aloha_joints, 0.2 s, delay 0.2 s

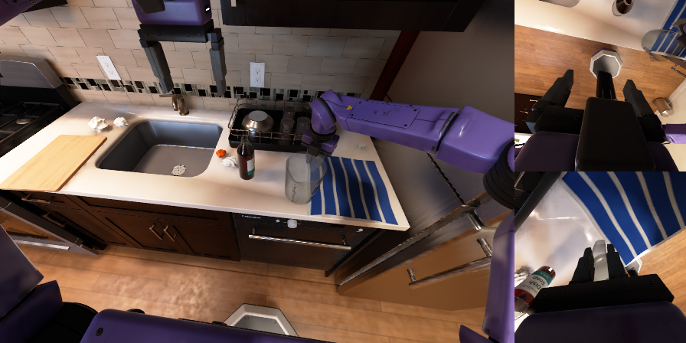R joints 120 22 56 81 87 87 52, 592 -132 1052, 13 -8 -99, -48 -88 1, 26. L joints 151 28 60 75 12 -138 93, 460 168 1351, 0 0 -100, 0 -100 0, 94. Torso joints 791. Camera 128 9 1505, 65 8 -75, 12 -99 0
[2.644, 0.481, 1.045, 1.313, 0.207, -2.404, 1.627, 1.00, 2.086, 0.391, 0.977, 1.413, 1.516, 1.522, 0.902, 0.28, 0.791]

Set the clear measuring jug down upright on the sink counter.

[2.644, 0.482, 1.045, 1.315, 0.207, -2.403, 1.627, 1.00, 2.010, 0.394, 0.967, 1.425, 1.495, 1.444, 0.957, 0.00, 0.792]
